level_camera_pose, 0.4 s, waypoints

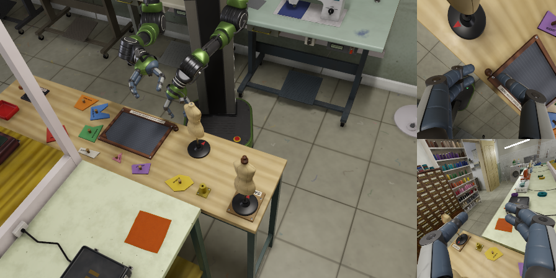R -293 911 976, 9 14 -99, -99 14 -7, 66, tips 0 -42 146, 12 41 147, -12 41 147. L -231 1214 1135, -6 97 -22, -96 -11 -26, 42, tips 0 29 145, 12 -29 147, -12 -30 147. Base. Camera 1338, -6 78 63, 100 8 0
R427728494509514401401514493066t500500500i500500500m500500500 L442803534494597478404489474042t500500500i500500500m500500500 B500500500

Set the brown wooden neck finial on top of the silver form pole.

L434812538500600500413500450029t500493499i500507499m500507499
